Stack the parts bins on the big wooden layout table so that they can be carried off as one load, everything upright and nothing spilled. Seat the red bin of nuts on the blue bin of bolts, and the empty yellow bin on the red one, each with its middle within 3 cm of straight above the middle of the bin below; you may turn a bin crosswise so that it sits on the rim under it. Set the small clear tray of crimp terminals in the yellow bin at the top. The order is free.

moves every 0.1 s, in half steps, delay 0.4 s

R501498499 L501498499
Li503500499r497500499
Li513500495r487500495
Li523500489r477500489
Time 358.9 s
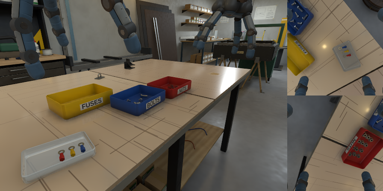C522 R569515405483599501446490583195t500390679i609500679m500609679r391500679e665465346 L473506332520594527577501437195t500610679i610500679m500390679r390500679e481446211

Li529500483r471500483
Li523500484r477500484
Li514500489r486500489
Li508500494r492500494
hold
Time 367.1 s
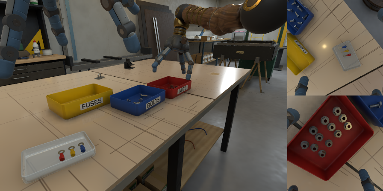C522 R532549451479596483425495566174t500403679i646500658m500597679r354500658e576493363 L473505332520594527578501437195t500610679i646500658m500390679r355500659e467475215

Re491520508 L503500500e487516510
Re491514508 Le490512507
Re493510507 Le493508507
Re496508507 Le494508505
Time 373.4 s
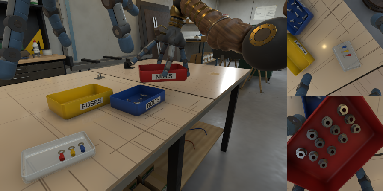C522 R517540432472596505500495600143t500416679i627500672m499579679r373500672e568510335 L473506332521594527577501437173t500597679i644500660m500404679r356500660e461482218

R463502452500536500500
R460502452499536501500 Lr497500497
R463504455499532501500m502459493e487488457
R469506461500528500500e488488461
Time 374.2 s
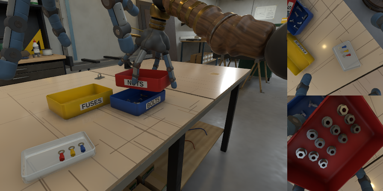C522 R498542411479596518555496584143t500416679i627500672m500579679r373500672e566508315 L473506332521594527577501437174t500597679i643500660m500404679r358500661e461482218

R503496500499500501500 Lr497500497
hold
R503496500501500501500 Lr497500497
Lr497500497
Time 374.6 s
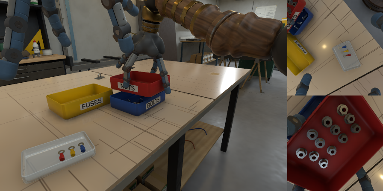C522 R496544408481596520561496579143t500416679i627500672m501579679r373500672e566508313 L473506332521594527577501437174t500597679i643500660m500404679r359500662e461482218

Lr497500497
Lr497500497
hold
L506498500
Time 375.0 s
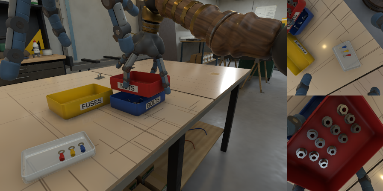C522 R496544408481596520561496579143t500416679i627500672m501579679r373500672e566508312 L473506332521594527577501437174t500597679i643500660m500404679r360500663e461482218

R503496500500502500500
L506498500
Lr494500495
Rm499459493
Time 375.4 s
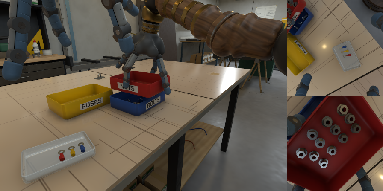C522 R496544409481596520561496579143t500416679i627500672m501579679r373500672e566508312 L473506332521594527577501437174t500597679i643500660m500404679r363500665e461482218

R504498499
R506506500 Lr495500496
R507514502500498503500 Lr495500496
R507520502 Lr495500496
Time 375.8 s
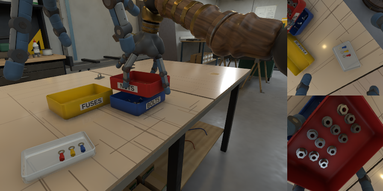C522 R496544409481596520562496579143t500416679i627500672m501579679r373500672e566508312 L474506332520594527577501437174t500597679i643500660m500404679r362500664e461483218

R506520500 Lr496500496
R503514500 Lr497500497
R501506499m502459493
R504502499
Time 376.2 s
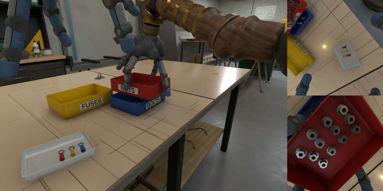C522 R497547409480596520561496579143t500416679i627500672m499579679r373500672e568510313 L474506332521594527577501437174t500597679i643500660m500404679r357500660e461483218

hold
R503500500500500500500
hold
R503496500
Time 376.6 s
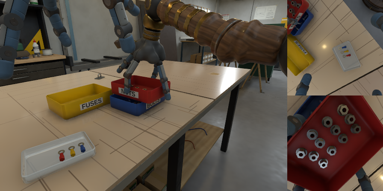C522 R497550409480596520561496579143t500416679i627500672m500579679r373500672e569510313 L474506332520594527577501437174t500597679i643500660m500404679r354500658e461483218

hold
R503498500
hold
R503496500
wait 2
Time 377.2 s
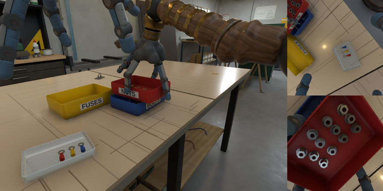C522 R497550409480596520561496579143t500416679i627500672m501579679r373500672e569510313 L474506332520594527577501437174t500597679i643500660m500404679r354500658e461483218

hold
Rt500527499m499461494
R503500500t500513500m500481499
R503502500t500499500m501500500
Rm501501500
R503502500t500499500m500501500
Rt500499500m500501500
Rt500497500m500503500
Rt500493500i508500494m500510500r492500494
Rt500489500i510500493m499515500r490500493
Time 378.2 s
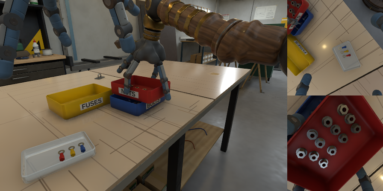C522 R497550409480596520561496579148t500413679i627500672m501581679r373500672e569510313 L474506332520594527577501437174t500597679i643500660m500404679r354500658e461483218

Rt500492500i511500492r489500492
R503492500t500496500i512500491r488500491 L500500506
R503482500i510500492r490500492 L494506517500500503500
R508466503 L485516536501500504500
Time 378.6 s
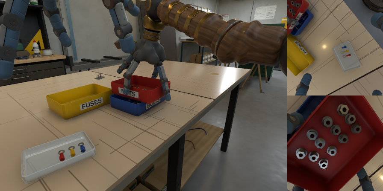C522 R497550409480596520561496579158t500409679i630500670m501587679r370500670e569510313 L474506332521594527577501437174t500597679i643500660m500404679r354500658e461483218

R521446508501502499500 L474526557501500504500
R546442517t500501500i502500498r498500498 L467532573501500507500
R574454526501500499500 L462536580503500509500e486484558
R594466532501500499500 L461536581503500509500
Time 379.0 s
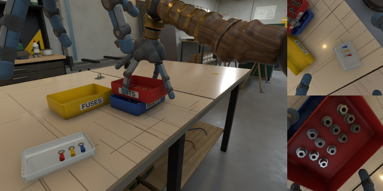C522 R497547409480596520561496579174t500403679i643500660m500596679r357500660e568510313 L472507335520594527577502437174t500597679i643500660m500404679r354500658e461482221

R602476535501500499500 L461536581503498509500
R605484535502500496500i503500497 L461536581504498507500
R604486534502502496500r497500497e523516522 L459538582504500507500e495484565
R604488534e523514522 L458538581503500509500e497480566
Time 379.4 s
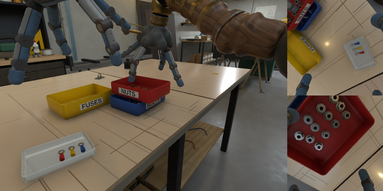C522 R508537413481596522561494579173t500403679i644500659m500596679r356500659e571512315 L464515351516595528577505436174t500597679i643500660m500404679r354500658e458479234

R604490537500500497500e526514528 L460538580504498510500e502484569
R604490537502500496500e526514530 L461536581504498510500e505484572
R604490534e525512529 L461536581503500509500e509482577
R600490533501502499500e520510527 L461536581504500507500e512482580
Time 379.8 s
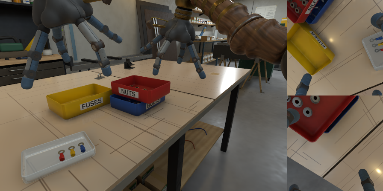C522 R531533420482596524562492578173t500403679i644500660m500596679r356500660e578516320 L455524369512595528577509436174t500597679i643500660m500404679r354500658e457476249

R594492532503502497500 L458536581505498509500e516480581
R573492525 L460536577504498510500e520478583
R550494516 L464532570503500509500
R527498508 L472524557504500507500
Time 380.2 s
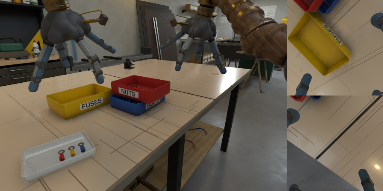C522 R556530429484595525562490578173t500403679i644500660m500596679r356500660e585519326 L444533389507595530576514436174t500597679i643500660m500404679r354500658e459472266

R511498500 L481516538
R503498497 L488508519
hold
R500498497
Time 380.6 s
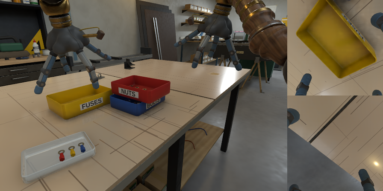C522 R567529433485595525562489578173t500403679i644500660m500596679r356500660e587520329 L436541405503595531575518437174t500597679i643500660m500403679r354500658e464467283

hold
hold
hold
hold
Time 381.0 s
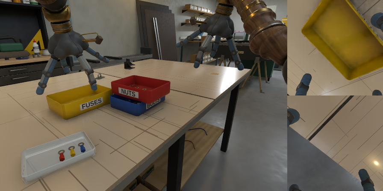C522 R568529433485595526562489578173t500403679i644500660m500596679r356500660e587520329 L435542408502595532575519437174t500597679i643500660m500403679r354500658e465466286

L500498497
hold
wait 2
L502508496
L502522496500500503500
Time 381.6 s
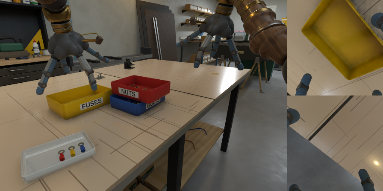C522 R568529433485596526562489578173t500403679i644500660m500596679r356500660e587520329 L434542408502595532575520437174t500597679i643500660m500403679r354500658e465466286

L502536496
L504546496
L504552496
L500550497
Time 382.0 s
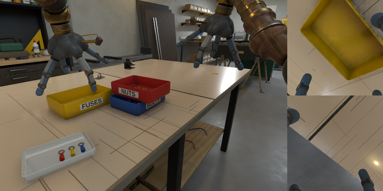C522 R568529433485596526562489578173t500403679i644500660m500596679r356500660e587520329 L434545407501595532575520437174t500597679i643500660m500403679r354500658e466467286

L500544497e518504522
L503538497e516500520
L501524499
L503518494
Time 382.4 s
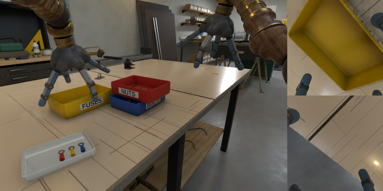C522 R568529433485596526562489578173t500403679i644500660m500596679r356500660e587520329 L434556407501595532575520437174t500597679i643500660m500403679r354500658e470471288

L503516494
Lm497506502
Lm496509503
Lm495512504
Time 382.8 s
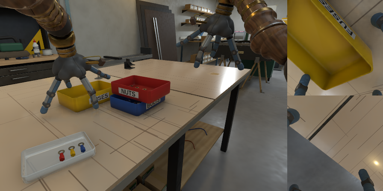C522 R568529433485595526562489578173t500403679i644500660m500596679r356500660e587520329 L434561407499594533575523438179t500597679i643500660m502399677r354500658e471472288

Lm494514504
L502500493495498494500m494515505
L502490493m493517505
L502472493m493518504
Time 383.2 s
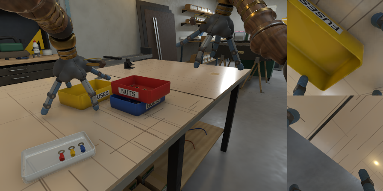C522 R568529433485596526562489578173t500403679i644500660m500596679r356500660e587520329 L434562408499594534574524438182t500597679i643500660m503395676r354500658e471472288

L500450494m494516503
L500432497m498510501
L501428499m503495499
L501438499m504490498e484472504
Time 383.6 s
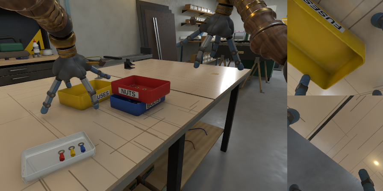C522 R568529433485596526562489578173t500403679i644500660m500596679r356500660e587520329 L434559407500594533575522438172t500597679i643500660m498405680r354500658e470472287

L499456499m504490498
L501476499
L501490499
L501496499
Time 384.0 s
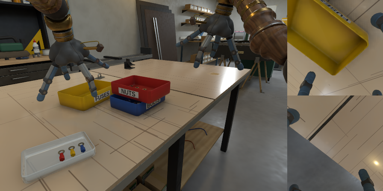C522 R568529433485595526562489578173t500403679i644500660m500596679r356500660e587520329 L434544407500595532575521438170t500597679i643500660m499407680r354500658e466467285

hold
hold
hold
hold
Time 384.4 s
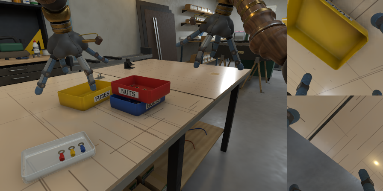C522 R568529433485596526562489578173t500403679i644500660m500596679r356500660e587520329 L434542407501595532576520438173t500597679i643500660m500404679r354500658e465466285

R501498499e487504504 Le501502507
Re480508508 L501496499e498508504
Re467506506 Le497512506
R501496499e445498500 Le497512506
Re431492497 Le496516504
Re426490498 Le496518504
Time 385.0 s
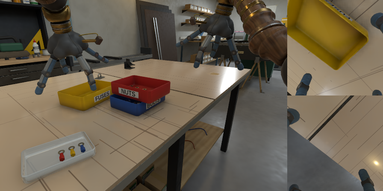C522 R568529433485595526562489578173t500403679i644500660m500596679r356500660e586522330 L434542407501595532576520438173t500597679i643500660m500404679r354500658e464467285

Re428490499 Le496520504
Re431490502 Le494520505
Re433490505 Le494520505
Re439492508 Le494522505
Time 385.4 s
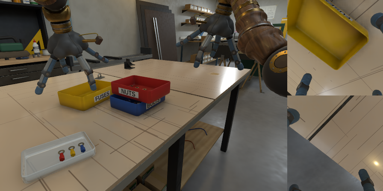C522 R568529433484595526562489578173t500403679i644500660m500596679r356500660e573521330 L434542407501595532576520438173t500597679i643500660m500404679r354500658e463471284

R501498499e443492510 Le494522505
Re449494510 Le496522507
Re454494510 Le496522507
Re459494509 Le496520507
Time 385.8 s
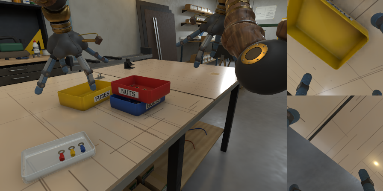C522 R568529433484595526562489578173t500403679i644500660m500596679r356500660e558519331 L434542407501595532576520438173t500597679i643500660m500404679r354500658e461476284

Re464494509 Le496518507
Re469496508 Le497516508
R501500499e474498508 Le498516507
Re479498506 L501500499e500514508
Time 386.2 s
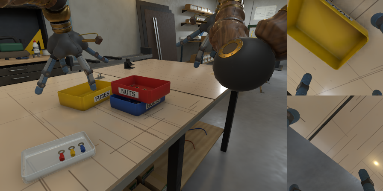C522 R568529433485595526562489578173t500403679i644500660m500596679r356500660e548518333 L434542407501595532576520438173t500597679i643500660m500404679r354500658e459481284

Re483498505 Le500510508
Re487500504 Le501508507
R501500499
hold
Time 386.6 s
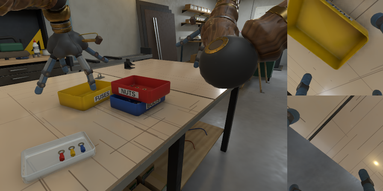C522 R568529433485595526562489578173t500403679i644500660m500596679r356500660e542517335 L434542407501595532576520438173t500597679i643500660m500404679r354500658e458485284

hold
hold
hold
L505500509500498500500
